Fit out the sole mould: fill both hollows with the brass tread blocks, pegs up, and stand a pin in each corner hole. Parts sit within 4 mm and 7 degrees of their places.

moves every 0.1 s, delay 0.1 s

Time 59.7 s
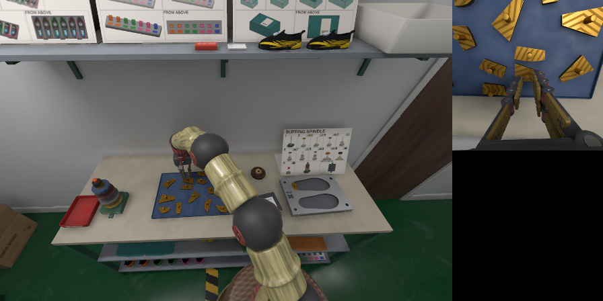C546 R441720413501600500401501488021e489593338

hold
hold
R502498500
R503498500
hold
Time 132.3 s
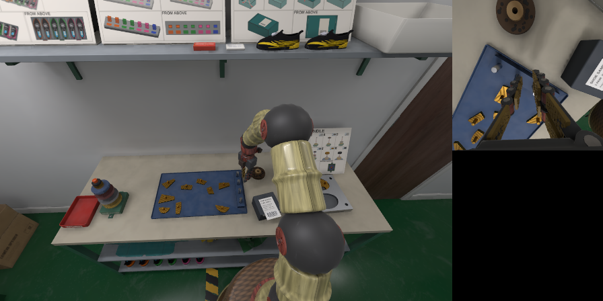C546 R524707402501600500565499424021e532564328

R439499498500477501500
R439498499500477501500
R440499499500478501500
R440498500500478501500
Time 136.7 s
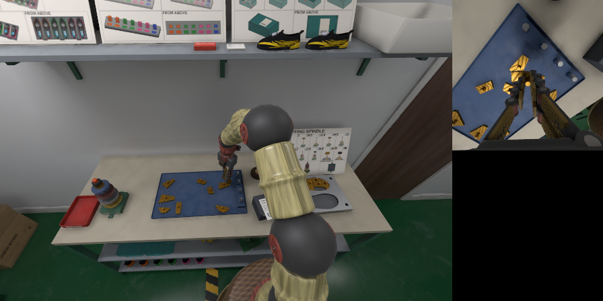C546 R504703400499600501572501431010e523561325

R563498498499527499500
R563499498500528499500
R563498498500528499500
R563498498500528499500
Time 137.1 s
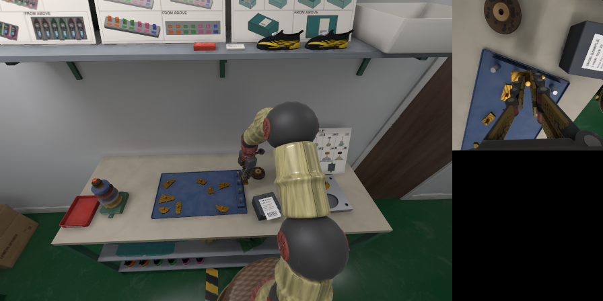C546 R529703399499600500541500409010e535560324

R563498498500528499500
R562499498500528499500
R562499498500527499500
R562498498500527499500
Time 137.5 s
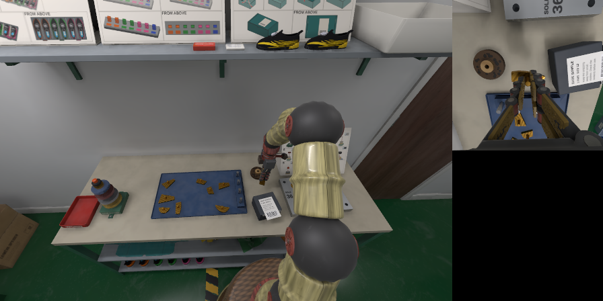C546 R554703398499600500503500400010e547560324

R562498498500528499500
R562498498500528499500
R562498497500528499500
R562497498500528499500
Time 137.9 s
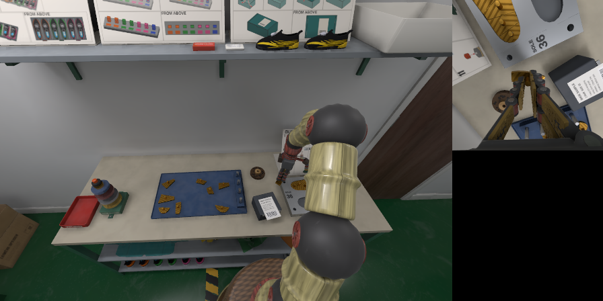C546 R579704397499600500465500406010e559562324

R562498498500528499500
R562498498500527499500
R561501498500527499500
R561504498500528499500
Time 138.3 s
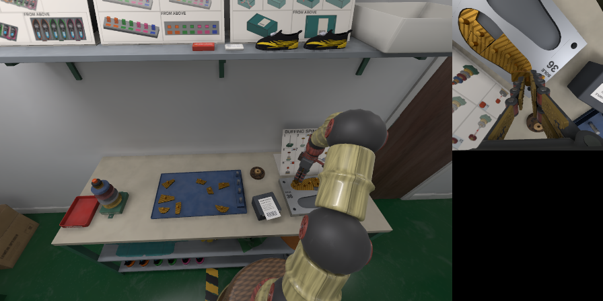C546 R604704397499600500432500427010e571565324

R560512498500528499500
R557522498500527499500
R546524498500523499500
R532517499500516499500
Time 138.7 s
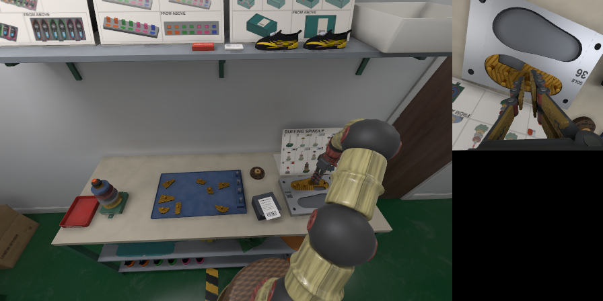C546 R628709396499600500409499458010e584574327

R517506499501509499500
R506500498501504499500
hold
hold
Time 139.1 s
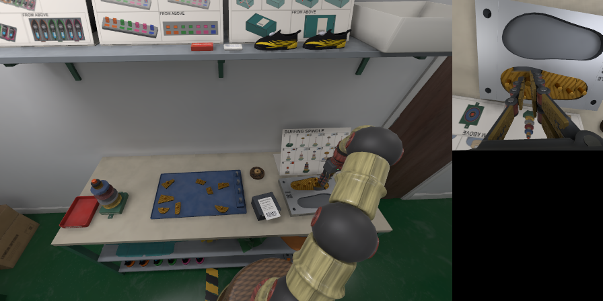C546 R637714396499600500403499474010e589579327

hold
R500503500500498500500
R500507499500497500500
R500511498
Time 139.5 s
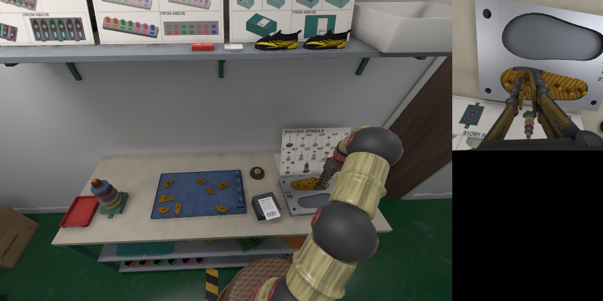C546 R638715396500600500404500473010e590580328

R500511498500499499500
R499509499
R499505499
R499501499
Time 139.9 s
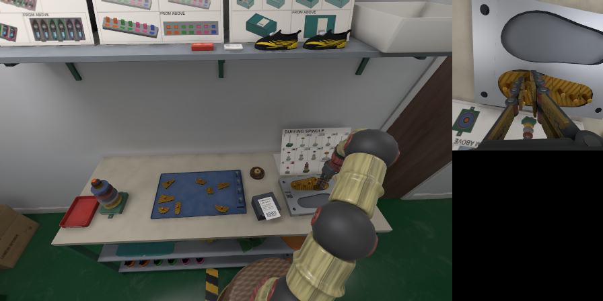C546 R638720396500600500404500471010e591583329

R500499497
R500498497
R500499497
R499500498
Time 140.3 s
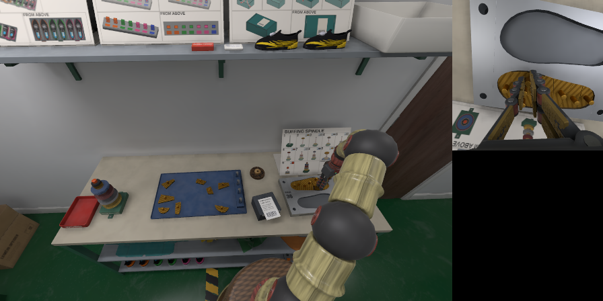C546 R638721395500600500404500471010e591583329

R499502499
R499503499
R499503499
R499502499
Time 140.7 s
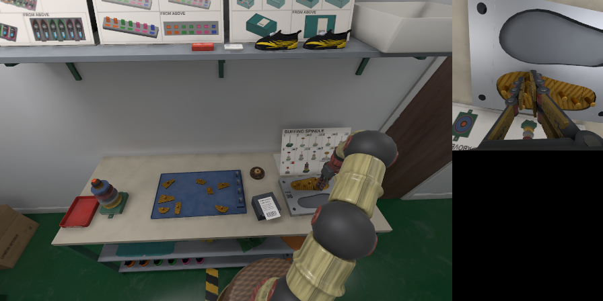C546 R638723395500600500404500471010e591584330

R499500500
hold
R499498499
hold
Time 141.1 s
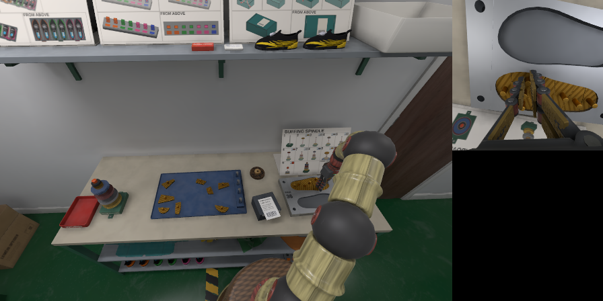C546 R638724395500600500404500471010e591585330

hold
hold
R500499499500500501511
hold
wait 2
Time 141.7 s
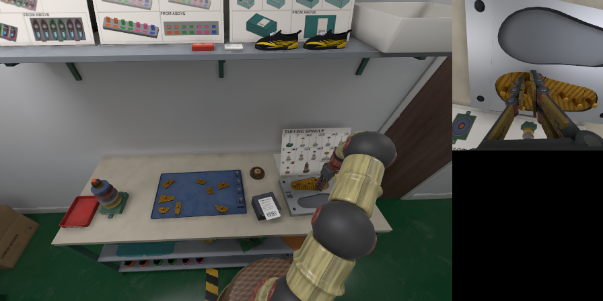C546 R638724396500600500404500471010e592586331

R499500499
R499498498
R499488498
R497476498
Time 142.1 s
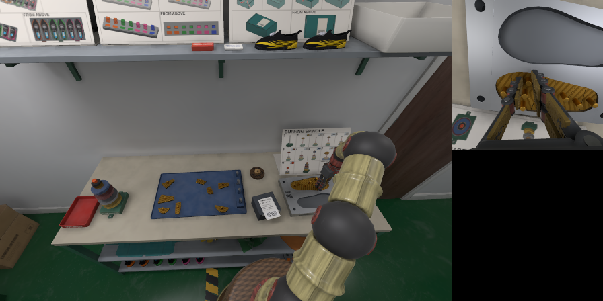C546 R638724396500600500404500471021e592586331

R488462498
R474459495500499500500
R457468493
R445482491500498500500
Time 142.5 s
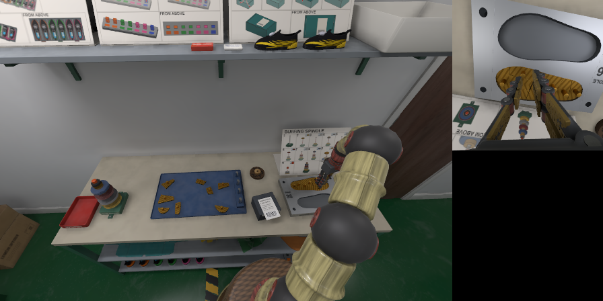C546 R633712395500600500404500470021e586576326

R438493490500497500500
R438497490499496500500
R438499490499496501500
R438499491500496501500
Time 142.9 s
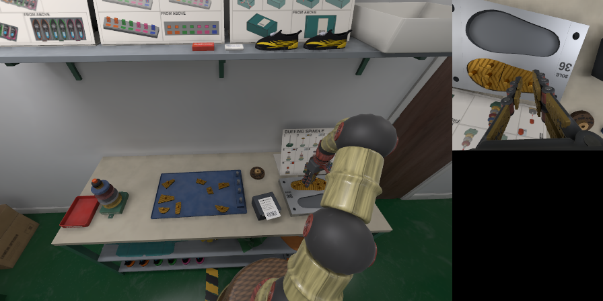C546 R610708392501600500406501467021e574566323

R438498490500495501500
R438498490500495501500
R438498490500495501500
R438499490500495501500
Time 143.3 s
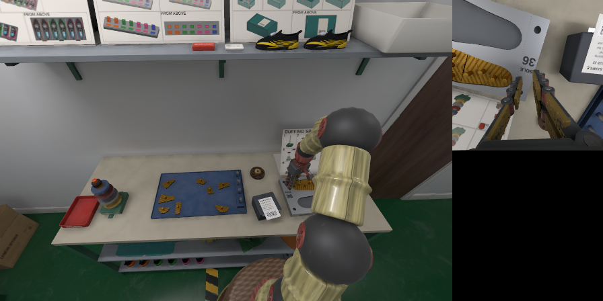C546 R585708389501600500408501461021e561561321

R438499490500494501500
R439498490499495501500
R438498490499495501500
R438498491500495501500
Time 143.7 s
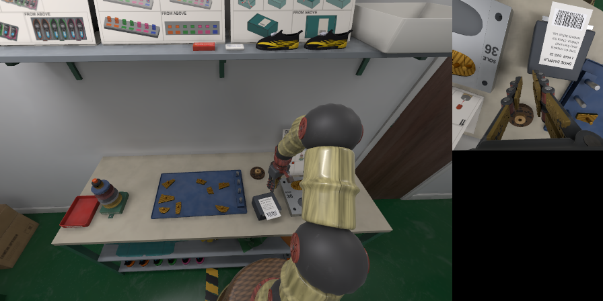C546 R560708385501600500411501454021e549558318

R438499491500494501500
R438499491500495501500
R438499491500495501500
R439499491500495502500
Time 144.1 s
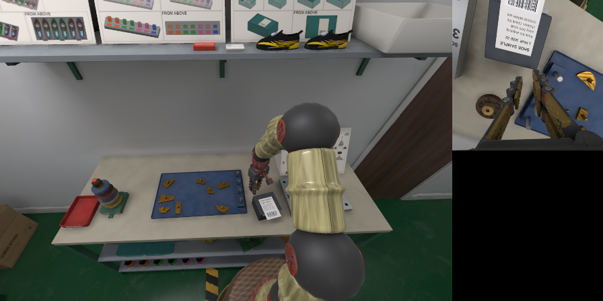C546 R535708382501600500415501448021e537556317

R439499491500494502500
R439499491500494501500
R438498491500495501500
R438498491499495501500
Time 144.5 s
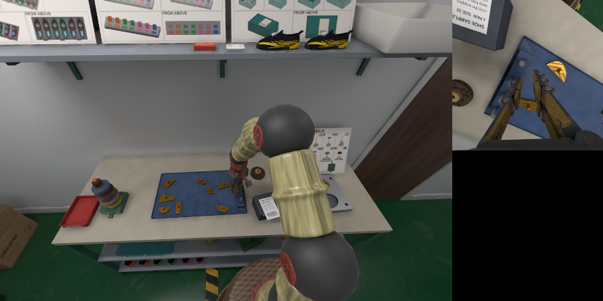C546 R510708379501600500419501441021e525556315

R439499492499495502500
R439499492500495502500
R439498493500495502500
R439498491500494501500
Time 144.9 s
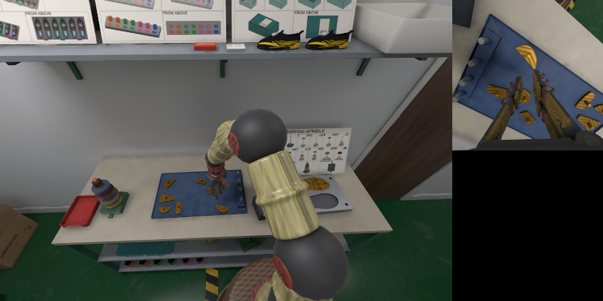C546 R485708375501600500423501436021e514558314

R439499492500494501500
R439499492500495501500
R439499492500495501500
R439499492500495502500
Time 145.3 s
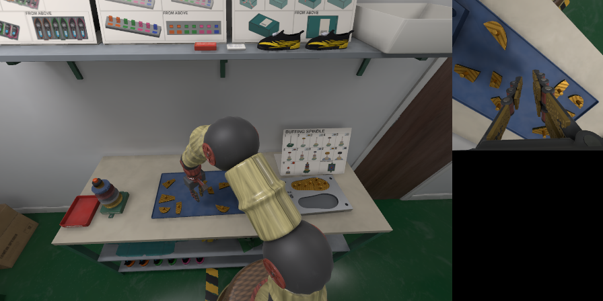C546 R460708372501600500428501430021e501561313

R440502491499496502500
R440507492500496501500
R439519492500497501500
R441530492500498501500
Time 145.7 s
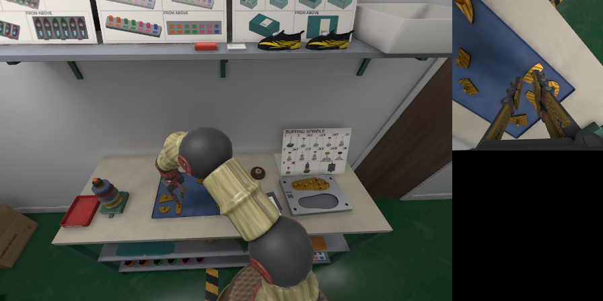C546 R436709369501600500433501426021e488568312

R452528494
R467517496500499502500
R484506497500499502500
hold
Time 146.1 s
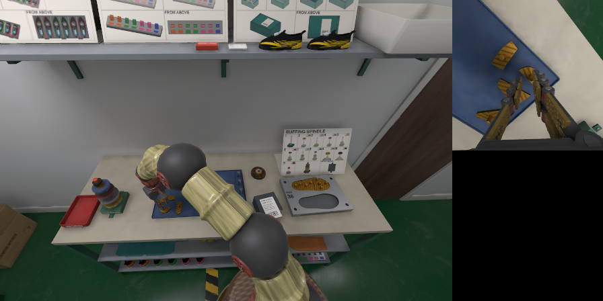C546 R416720366502600500434501425021e476580313

hold
hold
hold
hold
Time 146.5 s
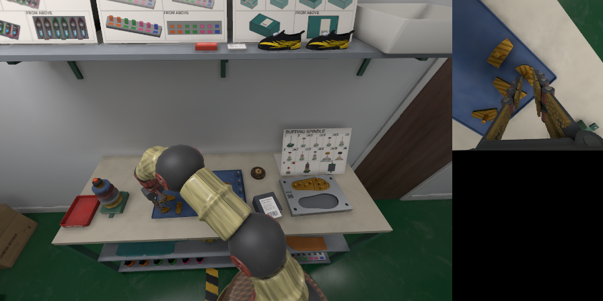C546 R414720366500600500435500424021e474581314

R501498500
R502498500
hold
R502498500
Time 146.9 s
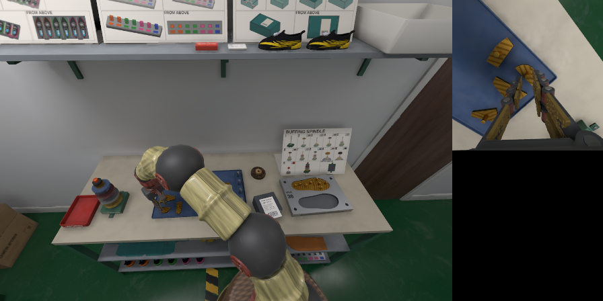C546 R415720366500600500435500424021e475581314

hold
hold
R502506498
R503513497
R503516497
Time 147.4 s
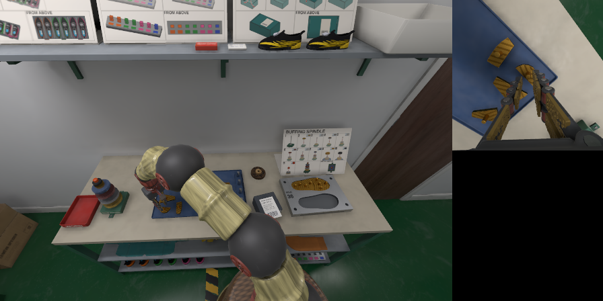C546 R415721366500600500435500424021e475581314

R501512499501500500486
R501507499
hold
hold
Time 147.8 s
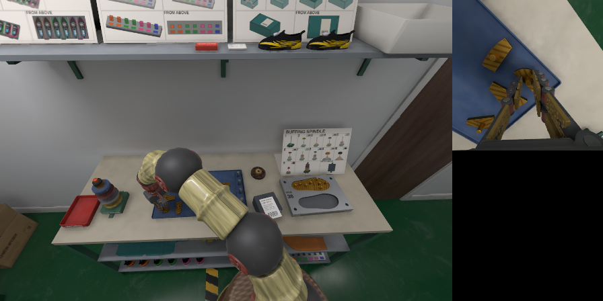C546 R415727366501600500435501424021e473585315

R502498499
hold
R501497500
R501488500499500500497
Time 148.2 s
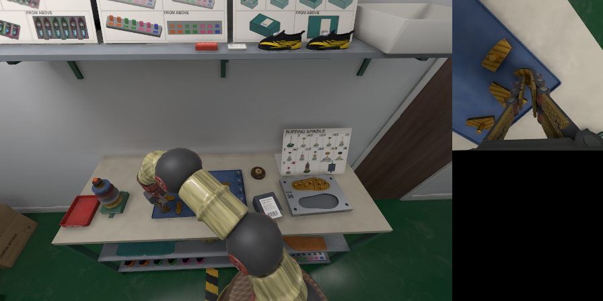C546 R415727366500600500435501424010e473585315

R503477500500500500497
R514463500500503501497
R529455499500506500497
R546452501500509500500
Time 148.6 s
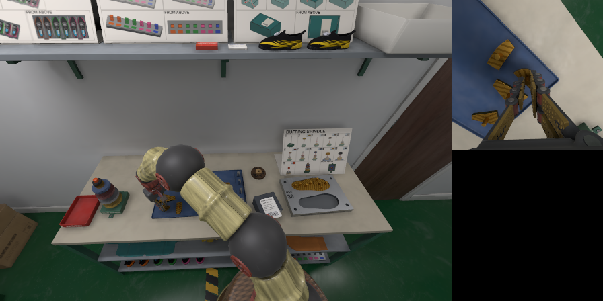C546 R417720365500600500434500425010e477579313

R556457502500512500500
R561472502499514500500
R561486502499514499500
R562496502499514499500
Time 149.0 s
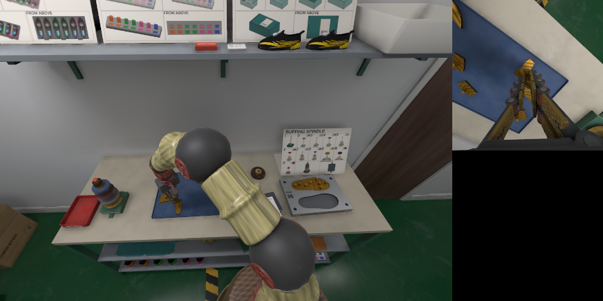C546 R437704367499600500423499436010e491564309

R561498503500514499500
R562498501500514499500
R562498501500514499500
R562498502500515499500
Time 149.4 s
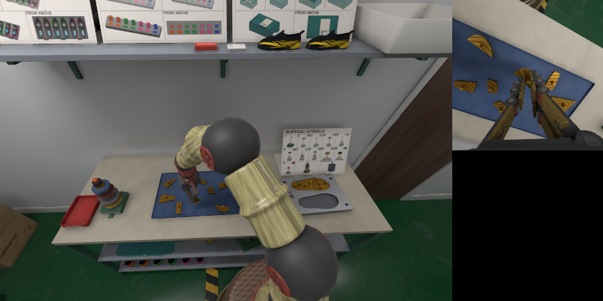C546 R461703367499600500412499453010e504557308

R562498502500515499500
R562498502500514499500
R562498501500514499500
R562499501500514499500
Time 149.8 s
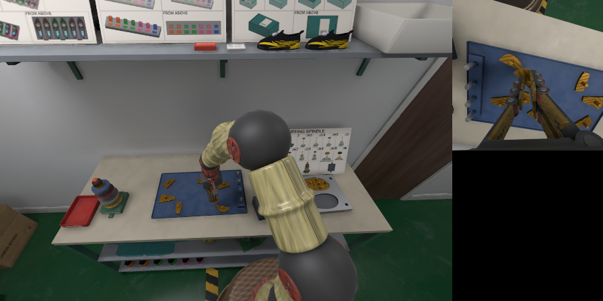C546 R485703368499600500404499471010e516553307

R561499502500514499500
R561498502500514499500
R561498502500514499500
R562498502500514498500
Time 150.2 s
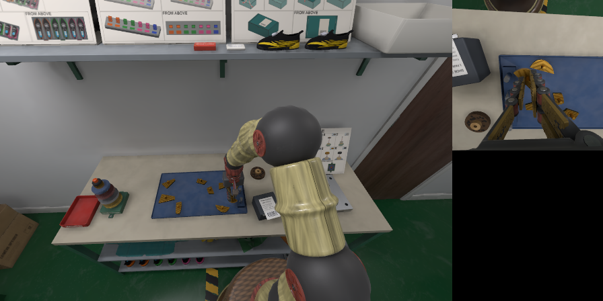C546 R510703369499600500400499491010e527551306

R562499502500514498500
R561499502500515499500
R561499502500515499500
R562498502500514499500
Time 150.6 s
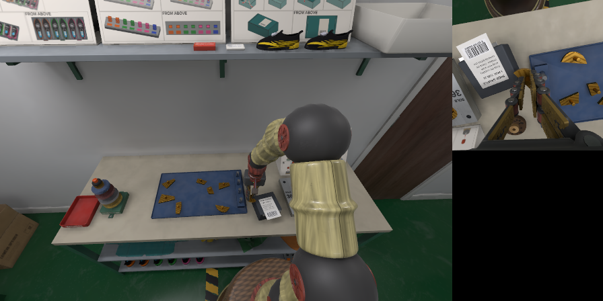C546 R534703370499600500401499511010e538550306

R561498502500514499500
R561499502500514499500
R561499502500514498500
R561499503500514498500
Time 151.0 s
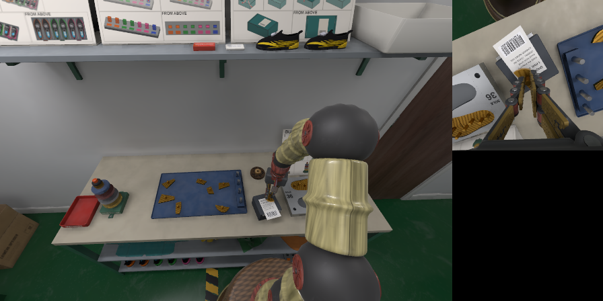C546 R558703371499600500405499530010e549551307

R560499503500514499500
R560504502500514499500
R560509502500514499500
R557519502500514498500
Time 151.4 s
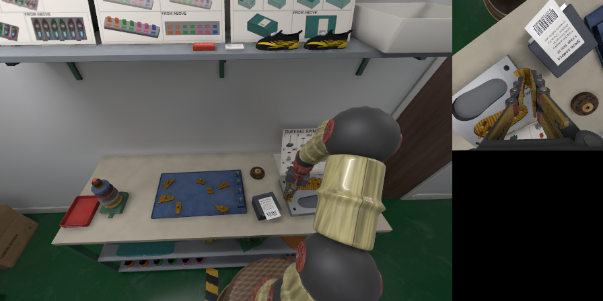C546 R583704372499600500412499548010e560554309

R552524502500514498500
R538521500500511499500
R525511500500507499500
R511503500
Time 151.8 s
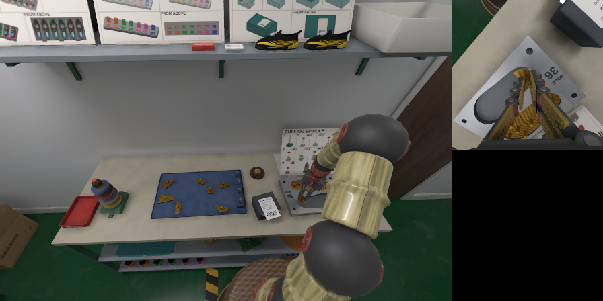C546 R603713372499600499423499564010e571562315

hold
hold
hold
R500499499
